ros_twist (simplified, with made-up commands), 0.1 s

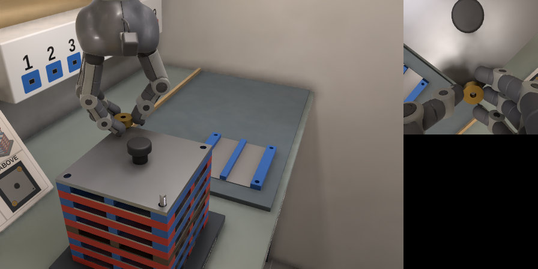R 645 187 202, 0 0 -100, 62 79 0, 23, tips 0 -21 175, 30 13 176, 0 25 179, -30 14 176. Base. Camera 269 530 462, 47 -72 -51, -82 -57 4

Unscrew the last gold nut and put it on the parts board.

twist: {linear: {x: 0.004, y: -0.007, z: -0.001}, angular: {x: 0.02, y: -0.01, z: 1.89}}
gripper: {position: 0.008}
thumb: {thumb_x: 0.000, thumb_y: -0.018, thumb_z: -0.001}
index: {index_x: 0.000, index_y: 0.014, index_z: 0.000}
middle: {middle_x: 0.000, middle_y: 0.011, middle_z: 0.002}
ring: {ring_x: 0.000, ring_y: 0.016, ring_z: -0.001}
cmd_vel: {linear: {x: 0.000, y: 0.000}, angular: {z: 0.00}}
